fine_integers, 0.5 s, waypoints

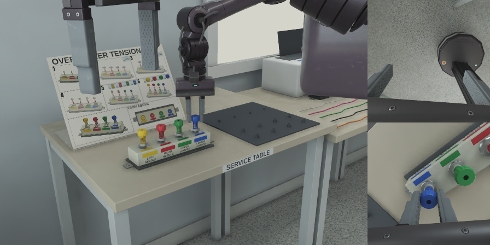R 469 -207 941, 0 0 -100, 88 48 0, 24. L 286 394 1221, 0 0 -100, 0 -100 0, 110. Base. Camera 38 742 1308, 42 -84 -34, -90 -43 -3
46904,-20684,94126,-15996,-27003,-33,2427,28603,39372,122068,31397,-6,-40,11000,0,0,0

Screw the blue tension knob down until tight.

46907,-20814,94058,-28291,-13816,47,28,28581,39376,122041,31405,-7,-12,11000,11,-4,-2
